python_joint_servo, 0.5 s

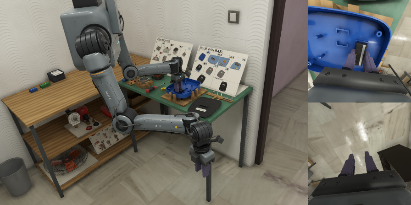R joints 10 10 11 84 56 -100 76, 433 -445 123, 0 0 -100, 58 -82 0, 32. L joints 4 1 14 86 53 -90 67, 399 401 71, 0 0 -100, -71 -70 0, 27. Torso joints 603. Base. Camera 321 -1218 933, -6 86 -51, 99 0 -11
right.servo_j([0.169, 0.178, 0.187, 1.464, 0.985, -1.742, 1.332])
right.gripper.move(0.032)
left.servo_j([0.070, 0.021, 0.240, 1.501, 0.933, -1.574, 1.171])
left.gripper.move(0.027)
torso.move(0.603)
base.move(0.000, 0.000, 0.000)

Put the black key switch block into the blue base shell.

left.servo_j([0.077, 0.005, 0.259, 1.484, 0.923, -1.551, 1.164])
left.gripper.move(0.000)
